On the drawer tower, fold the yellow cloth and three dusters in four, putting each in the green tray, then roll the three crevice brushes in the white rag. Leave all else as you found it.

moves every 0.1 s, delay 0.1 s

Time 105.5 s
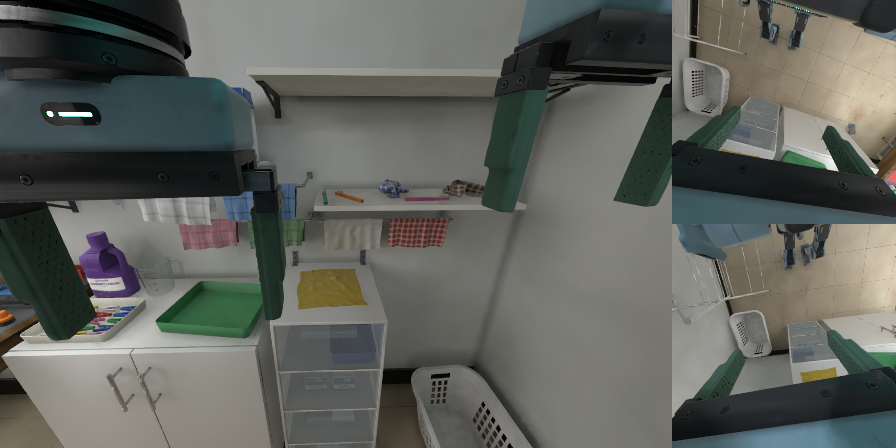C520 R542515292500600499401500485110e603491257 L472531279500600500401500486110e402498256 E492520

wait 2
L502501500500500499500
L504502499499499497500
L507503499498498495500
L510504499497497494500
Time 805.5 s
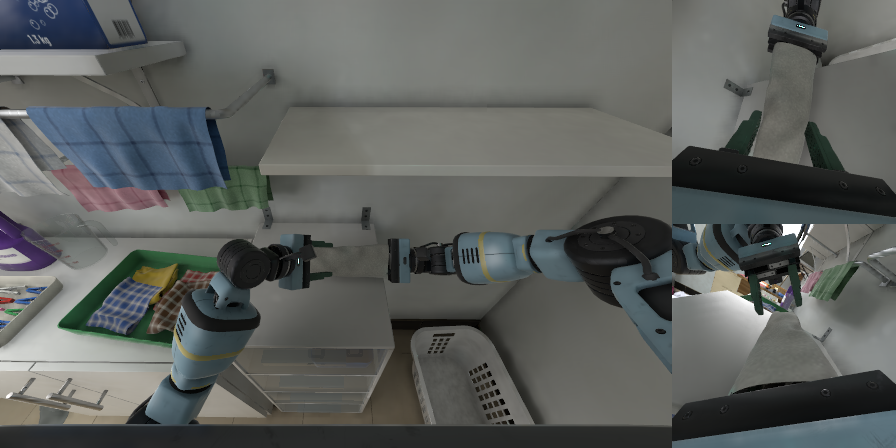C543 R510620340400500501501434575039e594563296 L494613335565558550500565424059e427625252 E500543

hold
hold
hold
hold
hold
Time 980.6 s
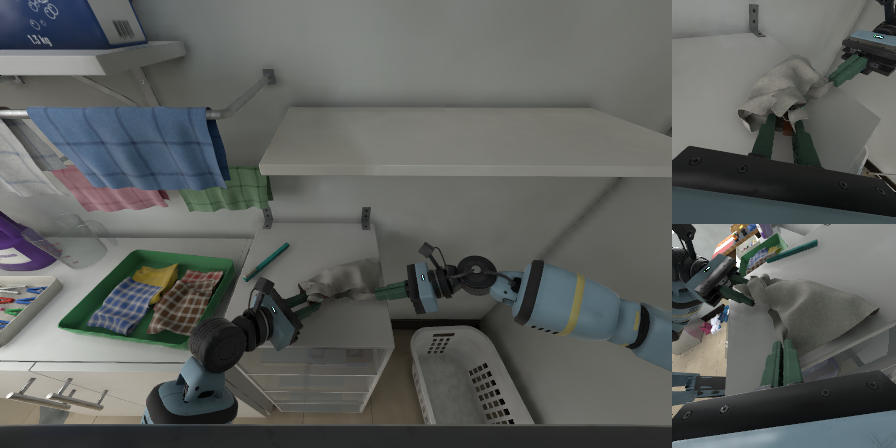C543 R521628319412547505518523596002e624579267 L484627315565547560568499427022e429632214 E500543

L495499498500501500500
L495500497500501500500
L495500497500502500500
L495500498
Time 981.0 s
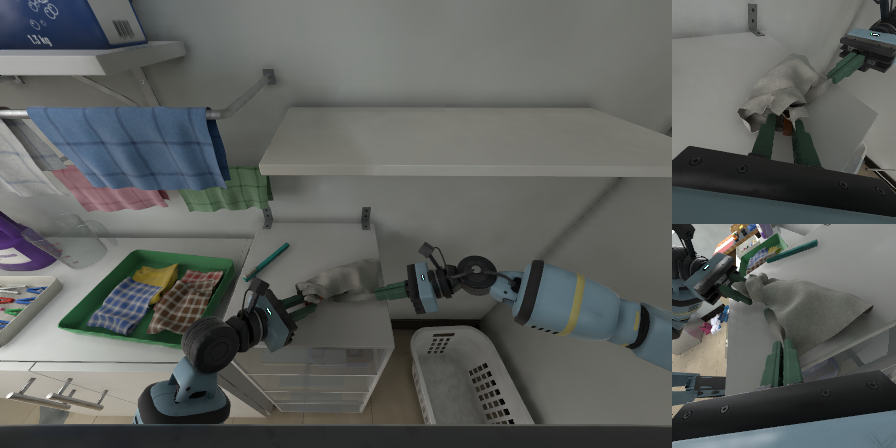C543 R521628319412547505518523596002e624579267 L482627314566547558566500425022e426632214 E500543

L494499499500501500500
L494500498500501500500
L495500498500501500500
L495500498500501500500
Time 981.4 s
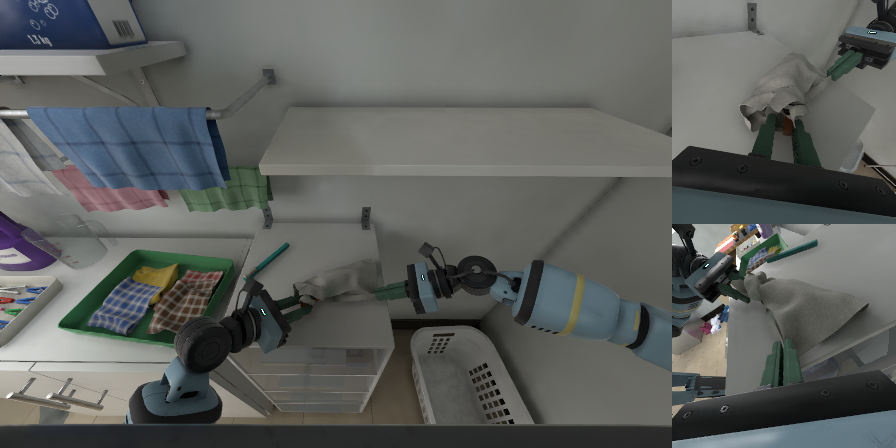C543 R521628319412547505518523596002e624579267 L479627313567547557565499424022e423631214 E500543

L494499499500501500500
L494500499500501500500
L494500499500501500500
L495500499500501500500
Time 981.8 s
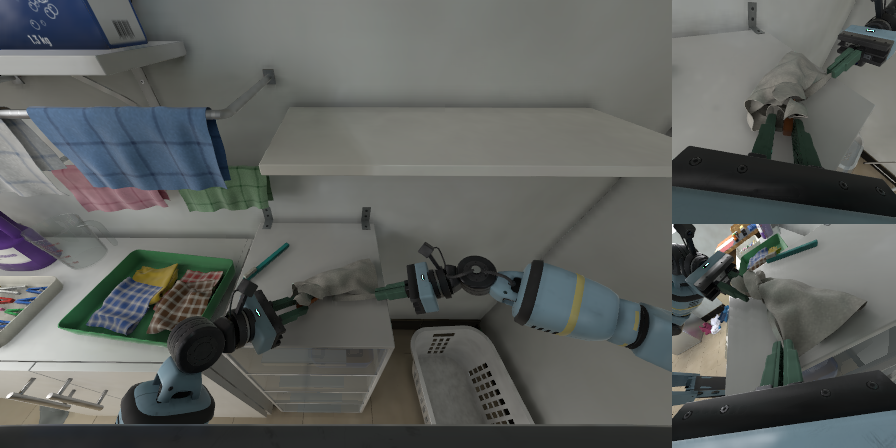C543 R521628319412547505518523596002e624579267 L477627312568547556563500423022e421631214 E500543

hold
hold
hold
hold
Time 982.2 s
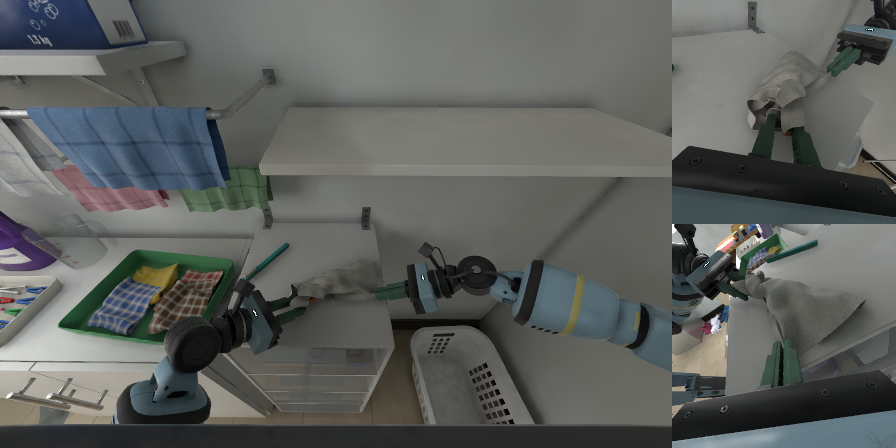C543 R521628319412547505518523596002e624579267 L476627312569547555563500422022e419631214 E500543

hold
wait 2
L499500500
L498500500500501500500
L497500500
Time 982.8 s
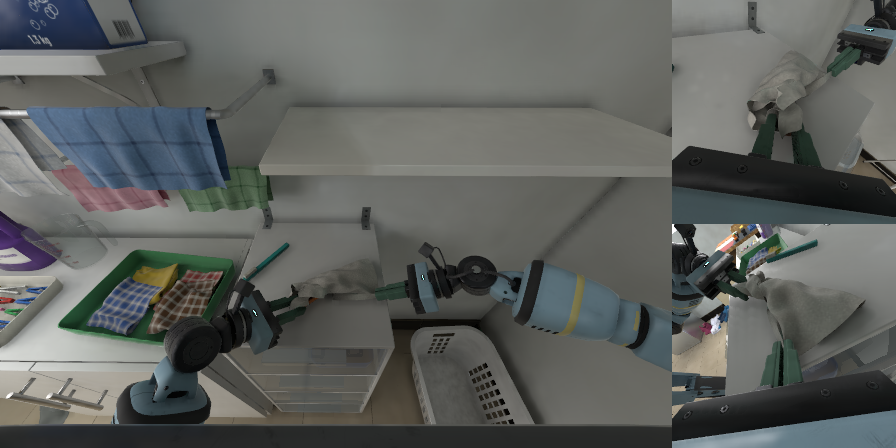C543 R521628319412547505518523596002e624579267 L476627312569547555563500422022e419631214 E500543

L496499500500501500500
L495500499500502500500
L494500499e489497500
L494500499501501500500
